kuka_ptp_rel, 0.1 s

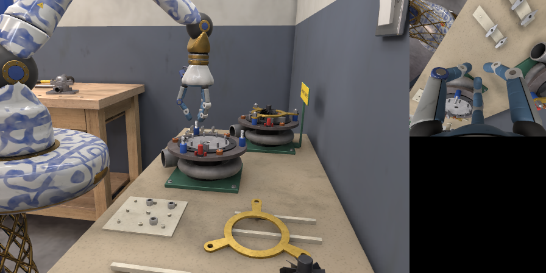R joints -57 30 -18 100 11 54 21, 394 317 114, -3 -3 -100, 97 24 -3, 26, tips 0 -21 147, 18 10 147, -18 11 146. Torso joints 522. Base. Camera 580 -574 317, -17 94 -28, 98 18 1

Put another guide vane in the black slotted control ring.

PTP_REL {A1 -1.67, A2 2.22, A3 -0.06, A4 -1.06, A5 0.80, A6 -1.39, A7 3.31}
GRIP(26.0)
